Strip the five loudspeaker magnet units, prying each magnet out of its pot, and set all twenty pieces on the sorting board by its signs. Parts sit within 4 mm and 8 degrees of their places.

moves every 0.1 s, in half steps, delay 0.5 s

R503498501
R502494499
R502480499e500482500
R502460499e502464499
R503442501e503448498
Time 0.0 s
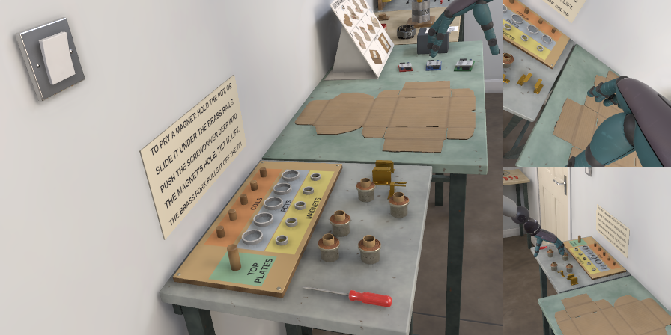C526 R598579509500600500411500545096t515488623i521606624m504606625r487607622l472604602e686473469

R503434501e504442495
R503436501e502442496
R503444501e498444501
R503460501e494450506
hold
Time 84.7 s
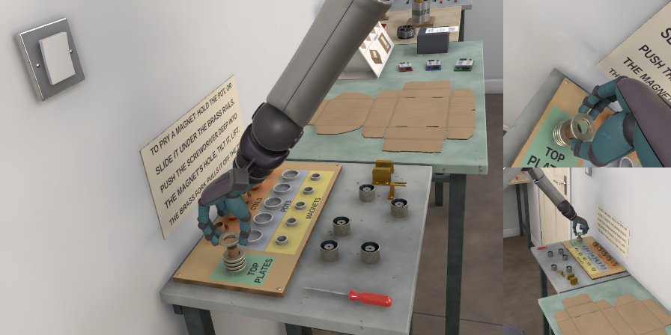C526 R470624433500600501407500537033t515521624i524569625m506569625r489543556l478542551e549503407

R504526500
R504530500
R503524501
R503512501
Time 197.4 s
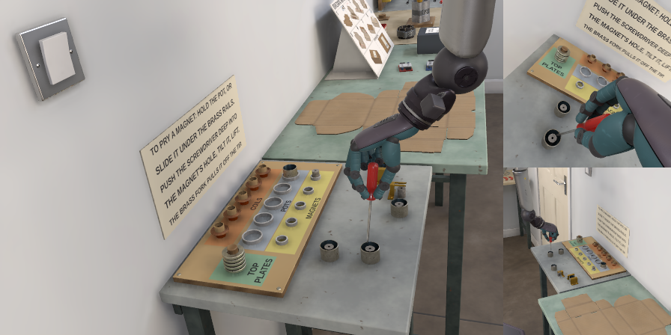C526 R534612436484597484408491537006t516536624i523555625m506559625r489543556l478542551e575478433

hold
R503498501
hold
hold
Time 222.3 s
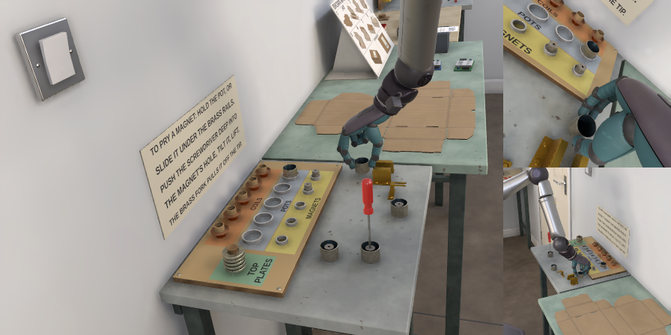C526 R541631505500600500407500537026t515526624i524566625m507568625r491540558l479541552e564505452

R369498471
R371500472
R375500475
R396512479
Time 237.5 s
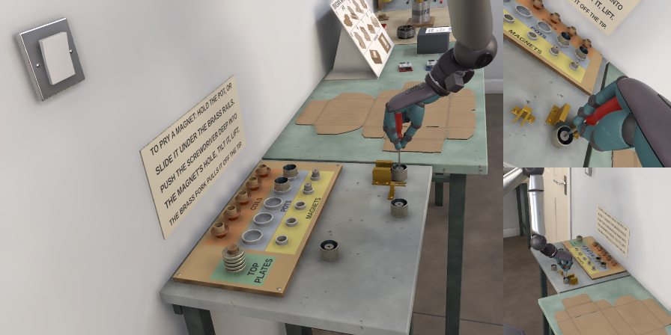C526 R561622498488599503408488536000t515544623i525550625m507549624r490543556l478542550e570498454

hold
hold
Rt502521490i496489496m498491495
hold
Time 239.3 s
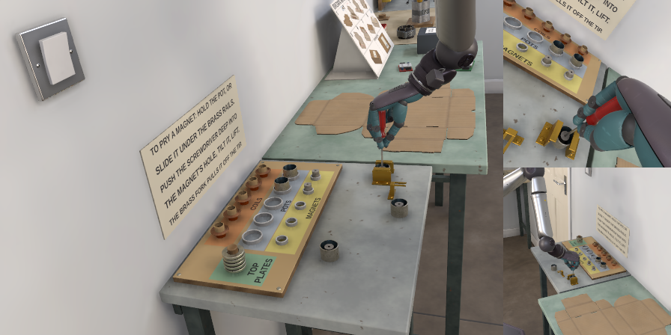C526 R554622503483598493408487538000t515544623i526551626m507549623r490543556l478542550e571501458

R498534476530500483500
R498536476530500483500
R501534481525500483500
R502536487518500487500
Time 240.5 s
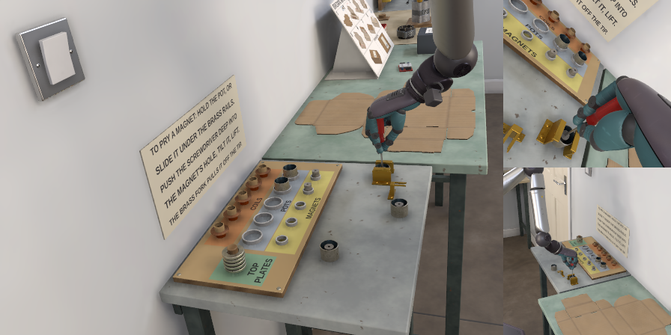C526 R553622500490599512407487535000t516544623i526551626m507549623r490543555l478542550e565499449

hold
hold
R504522495499500498500
R502512496503500501500
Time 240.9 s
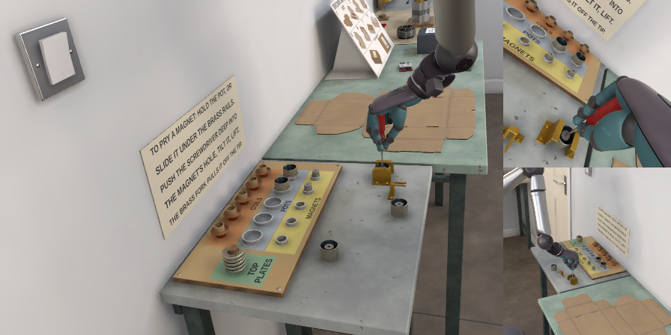C526 R554622501487599504408486536000t516544623i526551626m507549623r490543555l478542550e568500453

R509510492507500512500
R517510490511500524500
R527510487513500534500
R532512487516500539500
R533512486517500541500
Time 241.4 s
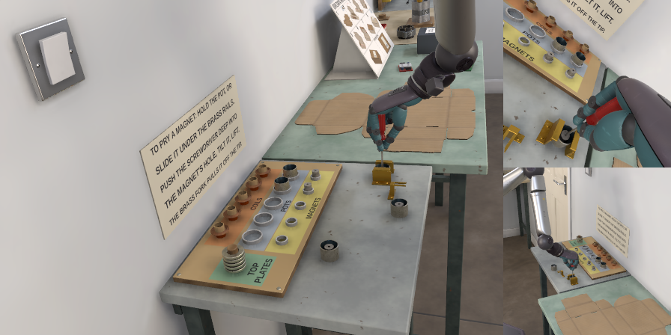C526 R554622501486599504408486536000t516544623i526551626m507549623r490543555l478542550e569499453

R533512486516500539500
R526506490513500532500
R517502493507500521500
R507494496503500510500
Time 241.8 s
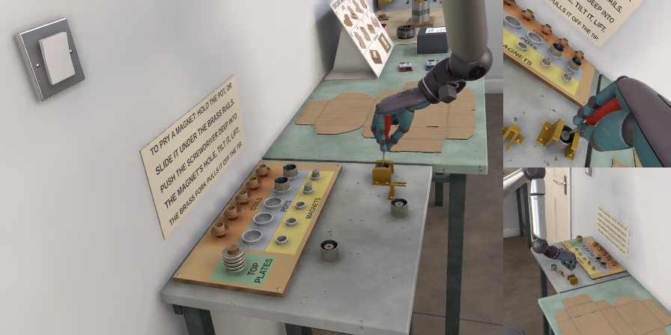C526 R556622500472595510411470535000t515544623i526551626m507549623r490543555l478542550e571503459

R502488499500500500500
R494480501496500493500
R486474503494500485500
R478470506492500477500
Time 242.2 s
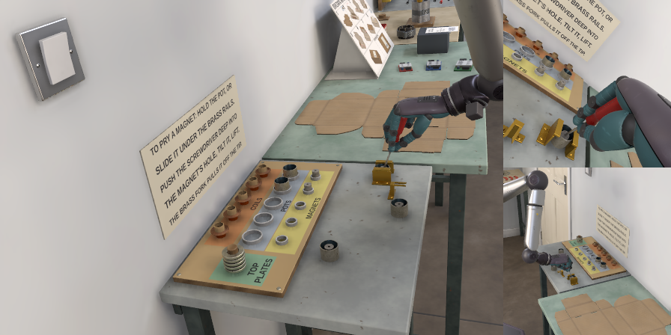C526 R560623499455588517418452532000t515544623i526551626m507549624r490543555l478542550e576511468

R473472509488500470500
R471472510487500466500t502520491i495488495e474440430
R468472513487500466500
R470474512488500468500
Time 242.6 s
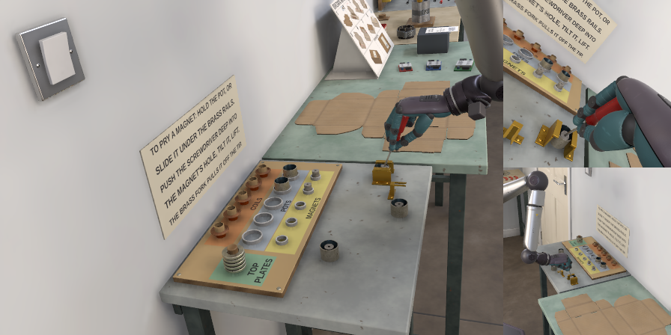C526 R559621499458589516417455533000t515544623i526551626m507549624r490543555l478542550e576508466

R474474510489500469500
R483474507493500479500
R491474505
R498482501
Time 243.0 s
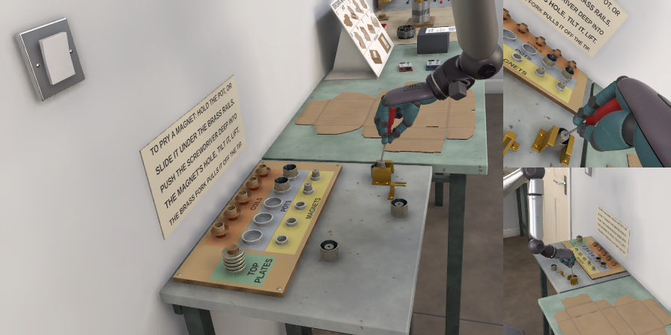C526 R555617500473596509411472535000t516544623i526551626m507549624r490543555l478542550e572498456

hold
R502496499
hold
hold
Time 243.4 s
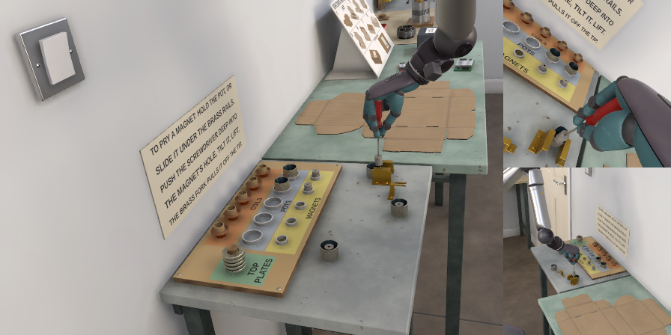C526 R552613501487599505408486536000t516544623i526551626m507549624r490543555l478542550e571492449

R517500474
R533502444501500502500
R551504411502500503500
R560506392
R564512385502500503500e495498487
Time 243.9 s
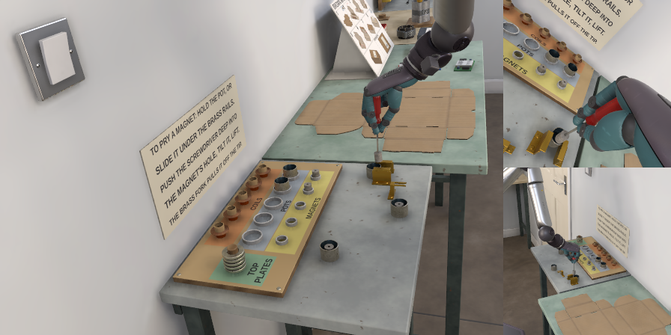C526 R552612502487599504408486536000t516544623i526551626m507549624r490543555l478542550e571491448

R560520392502500503500
R543540422
R522556458
R502550487
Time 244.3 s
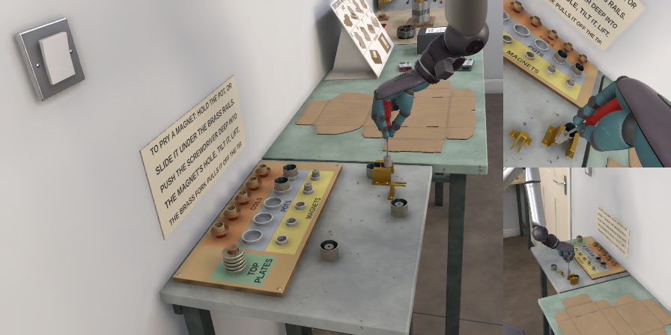C526 R558613491486599505408485536000t516544623i526551626m507549624r490543555l478542550e572489446

R487532501
R481512506t502517493i495490496m498492496
R479504507t502513495i496492497m498494497
R484504504
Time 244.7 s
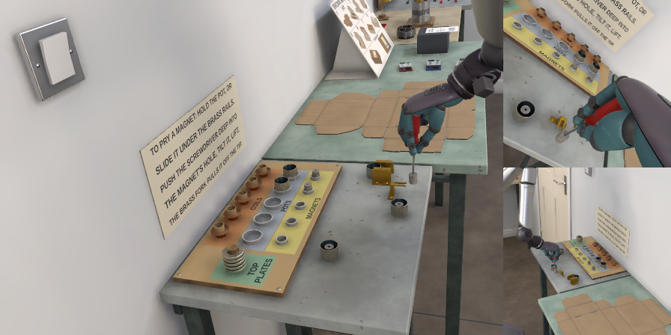C526 R565618477484599506408483536000t516544623i526551626m507549624r490543555l478542550e569493447

R492506502t501510496i498493497m499496497
R498506501t501504499i499497499m500498499
Rt500499500i500501500m501501500
Rt501497500i500504500m501503500
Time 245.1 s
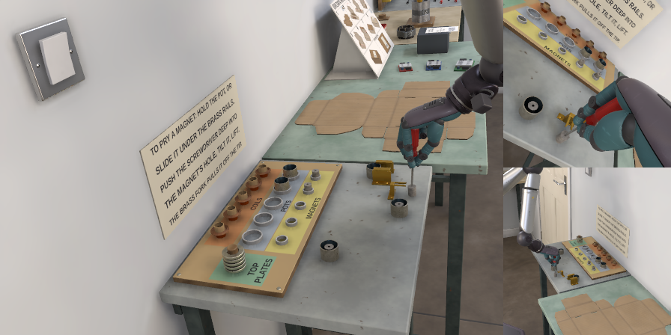C526 R563622477484599506408483536000t515544623i525551626m507549624r490543555l478542550e567496449

Rt500495500i501507501m501505500
Rt500481500i501517499m501516500r500498504l500499504
Rt500483501i499517499m501520501r500499503l500499503
Rt500488501i498511499m500522501r500498507l501498506
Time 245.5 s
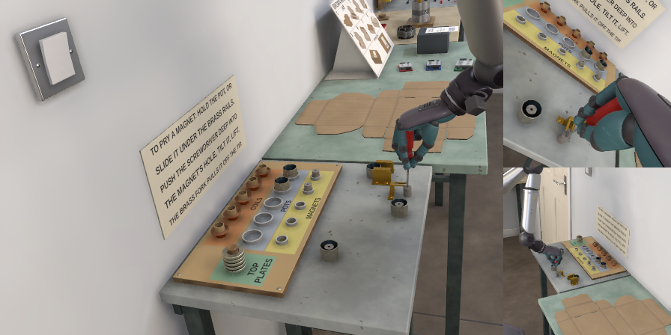C526 R562623478484599506408483536000t515543624i525552626m506549624r490543555l478542550e567497449

Rt500496500i498503500m499508501r500499504l500499503
Rm499500501
R502500499i500499500r500500502l500500502
R498486501500500491500r500500502
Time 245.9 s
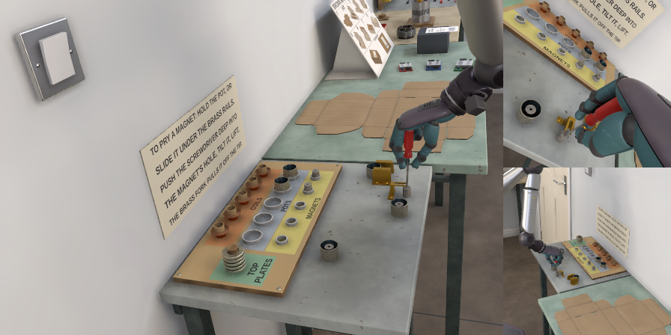C526 R561623478484599506408483536021t515528624i525566625m507563624r490541558l478541553e567497448

R494470501499500482500m500499500
R490458503498500476500r500500502l501500502
R489456501498500476500r500500502
R493468504
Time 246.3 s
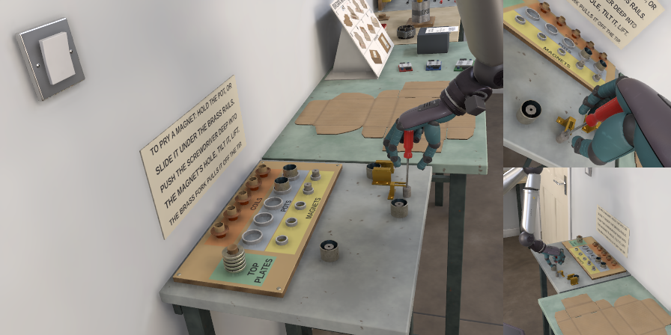C526 R561623478484599506408483536030t515525624i523570625m506571625r490540562l478540556e567497448

hold
hold
hold
R502498499
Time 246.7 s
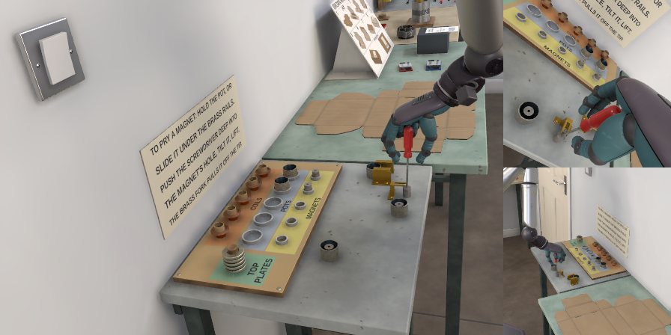C526 R560619478493600505407492536030t515524624i524569625m506570625r490540565l479539559e568491443

hold
R504500495502500503500
R508502493503500510500
R510502494504502511500t500504500i500495500m500495500
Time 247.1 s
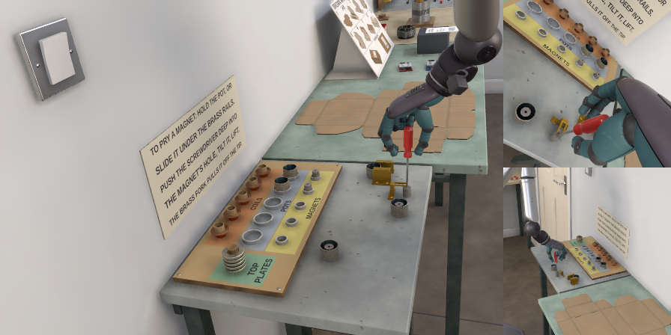C526 R560616479498600505407497536030t515524624i524569625m506570625r490540566l479540559e570485438

hold
Rt500504500i500495500m500495500
R502498499501500502500t500504500i500495500m500495500
R502498499i500495500m500495500
Rt500503500i500495500m500495500
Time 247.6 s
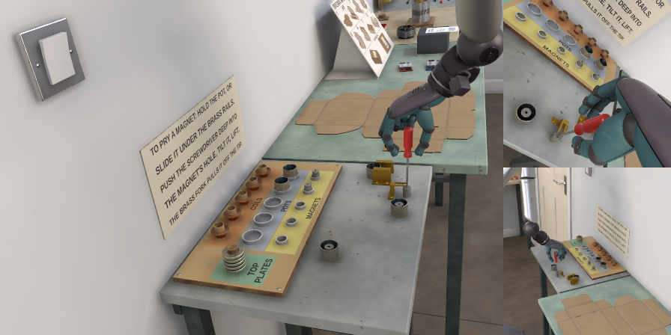C526 R560616478495600506407493536029t515525624i524569625m506569625r490540566l479540559e569487439

Rt500503500i500494500m500495500
Rt500504500m500495500
Rt500499500i500498500m500499500
Rt501512496i499495498m499494497r500500499l500500499
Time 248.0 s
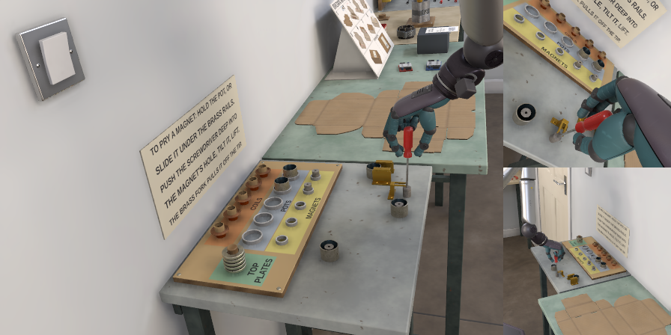C526 R561616478493600507407491536016t515530624i524562626m506562625r490540566l479540559e569487440

Rt502525490i498489495m499488493r500500497l500500497
Rt503532486i497486494m499485492
Rt502526489i497489495m499486493r500500497
R503494501t501521492i498491496m499487494r500500497l501501498
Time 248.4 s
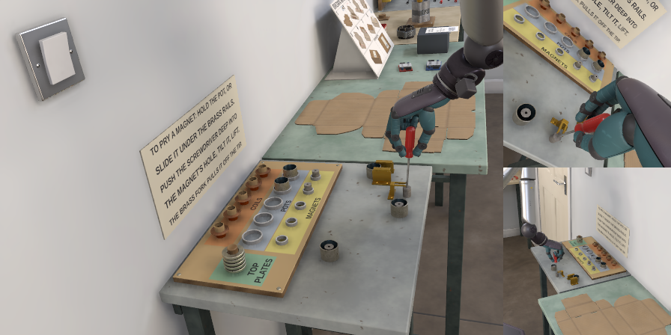C526 R561616478493599507407491536011t515531625i524556626m507558626r490540566l479540559e569487440

R499492503t501519492m500488494l501501498
R491492505t500518493r500500497l501501498
R488492507i498492497m500489495r500500497l500500498
R489488504t499517494i498493497l500500498e500494488
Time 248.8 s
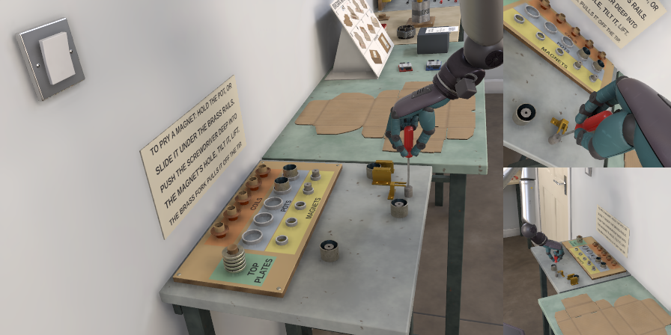C526 R561616478493600507407491536005t516536623i523554624m506558625r490540563l479540557e569487440

R497484502i498494498m499490495r500501497l500500498
R500480500t500519493i498492497m499488494l500501498
R502478499t500521492
Rt500523491i498490496m499486493r499501499
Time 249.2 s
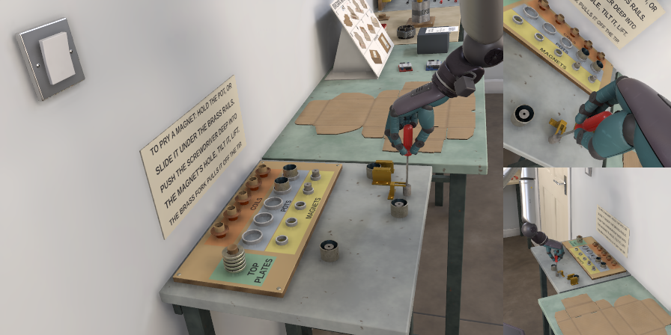C526 R560615478493599507407491536005t517535623i524554624m507558625r490540560l479541554e570486439

Rm500485492
Rt500521492m500485493r499501499
Rt499517494i498493498m500487494r500502499
Rt498513496i498496499m499489495l500500499
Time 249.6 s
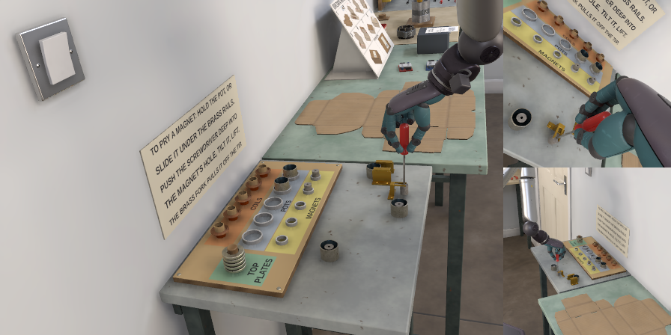C526 R559613479493600507407491536005t516535624i523553624m505558626r491541557l479541552e570485438

R502496499t498512496m500490495
R498478497t498512496i499497498
R489458488t498511497i500497499m500491496
R463458464i500498499
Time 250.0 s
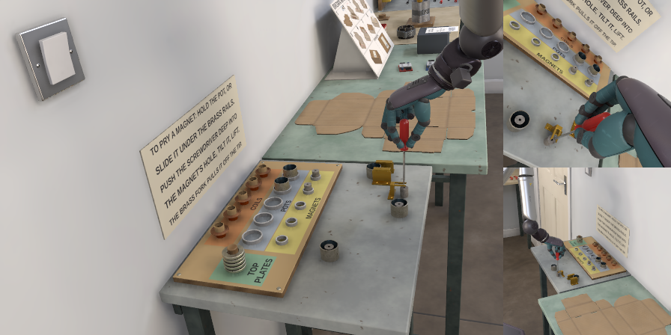C526 R559612479493599507407491536004t516535624i524553624m506558626r490542556l478542551e571483437

R436470435
R414486413t499511496
R405492402499500498500e487484408
R401494400t499510497i499499500e485488405
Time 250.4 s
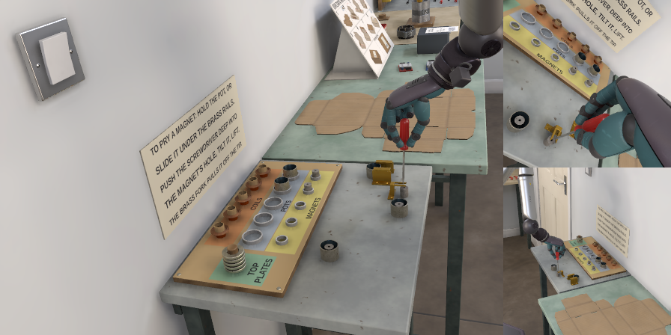C526 R558609478493600507407491536006t515534624i523553624m506558626r490544555l478542551e573481435

R403494399e488492406
R400494398e490496409
R401494400e491500411
R401494400499498498500e492504413
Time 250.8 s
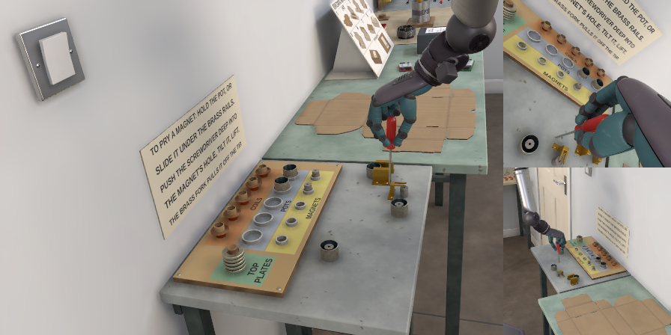C526 R546606467493600507407491536006t515534624i523553624m506558626r490544555l478542551e573476423

R404494405
R418494418
R437494434
R463496459
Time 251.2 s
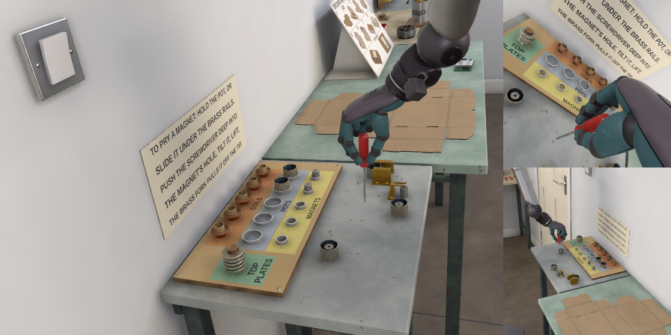C526 R530605451494600507407492536006t515534624i523553625m506558626r490544555l478542551e571475408

hold
hold
hold
hold
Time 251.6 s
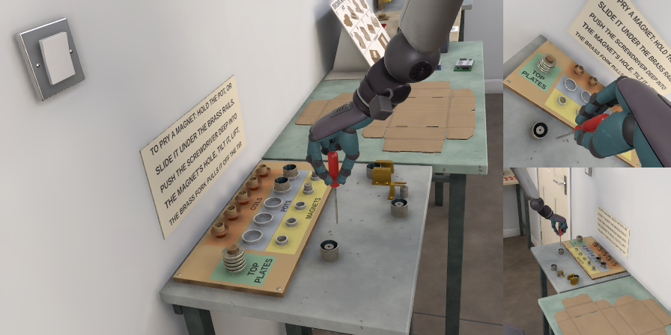C526 R516604437495600506407493536006t515534624i523553625m506558626r490544555l478542551e570476396

hold
hold
R503498505
hold
hold
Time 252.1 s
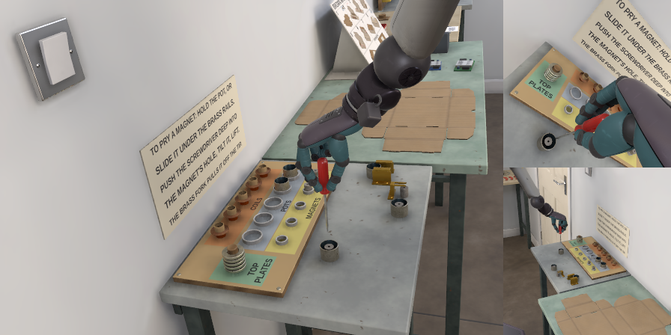C526 R514604434495600506407493536006t515534624i523553625m506558626r490544555l478542551e570476394

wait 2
R505502509494500501500t498510497
R507506517486500503500
R510512529476500507500
R509516536469500511500
R511522544463500512500
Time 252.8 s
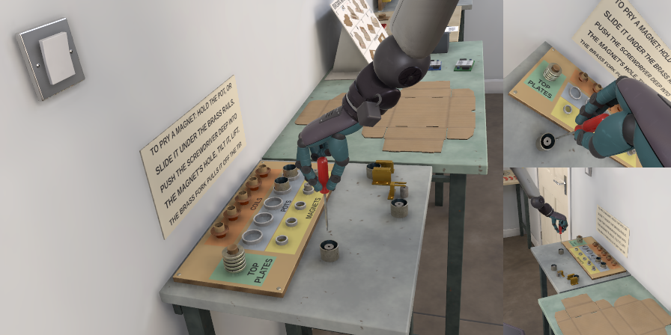C526 R514604435495600506407493536006t515534624i523553625m506558626r490544555l478542551e570476394

R513524548460500514500
R513524543461500513500t498512496i500498499m500490495
R512520537468500512500t498513496m500489495
R510516526474500508500t498512496m500490495
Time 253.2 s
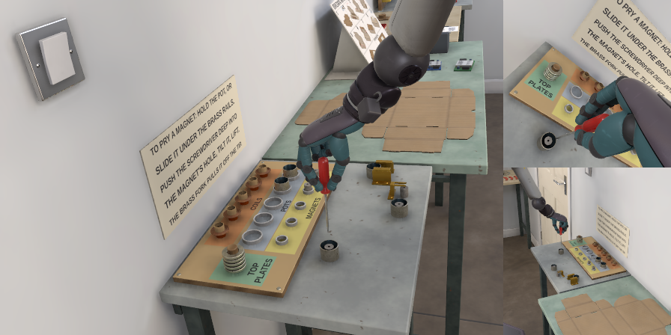C526 R514606437493600499407494536006t515534624i523553625m506558626r490544555l478542551e570476407

R509512520481500506500t498510497i500499500
R507508512i501500500
R504504507i500500499
Ri499500500m499491496
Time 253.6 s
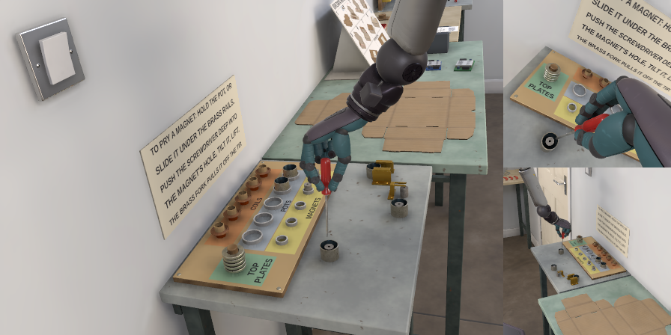C526 R515609443486597478407495537006t515534624i523553625m506558626r490544555l478542551e572480429

R501500502498500501500
hold
hold
hold
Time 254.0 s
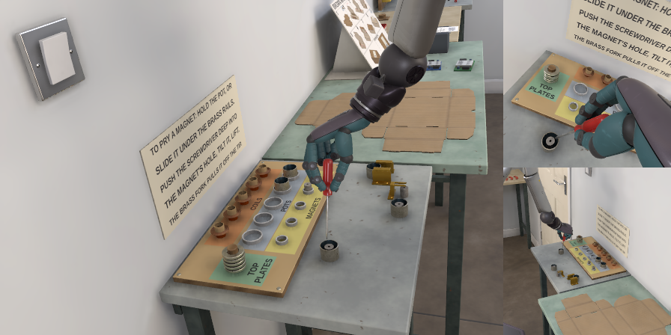C526 R516611446483593468407496538006t515534624i524553625m507558626r490544555l478542551e573482437

R507502484504500502500
R511506471507502505500
R511508471
R508506482505502504500
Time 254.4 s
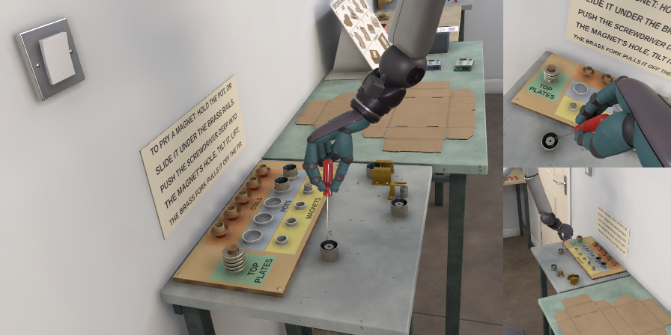C526 R516612446483593468408496538007t515534624i523554625m507558626r490544555l478542551e573483437

R504504495
R503506501
R505504504
R506504506
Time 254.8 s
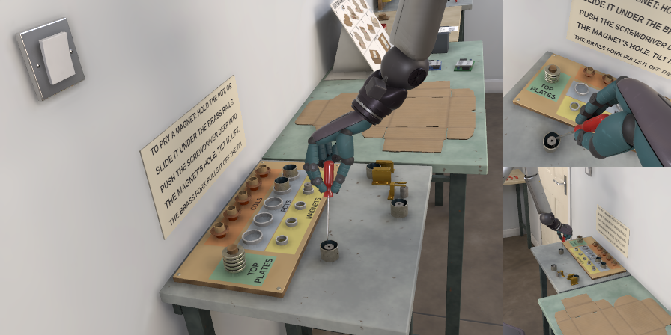C526 R517612444481593469408494538007t515534624i523554625m507558626r490544555l478542551e571483435

R507500508
R507500508
R504498502503500498500
R501498497509500495500
